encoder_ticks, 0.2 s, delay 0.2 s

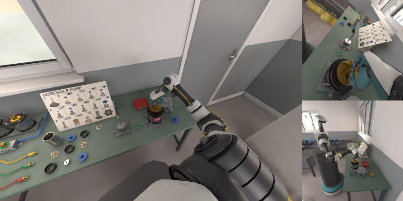R joints 16 47 101 79 -89 -48, 445 -359 170, -1 0 -100, 46 89 -1, 5, tips 17 33 106, 18 62 108, 7 43 69, -9 40 61, -21 40 55. Torso joints 412. Base. Head -35 45. Camera 65 -51 716, 57 -40 -71, -57 -82 0
2230,2584,3198,2944,1030,1502,5,17,33,106,18,62,108,7,43,69,-9,40,61,-21,40,55,412,0,0,2048,1650,2560

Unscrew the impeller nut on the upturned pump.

2055,2616,3386,2636,1245,2082,7,17,32,106,17,64,108,7,44,69,-9,40,61,-21,40,54,412,0,0,2048,1649,2560
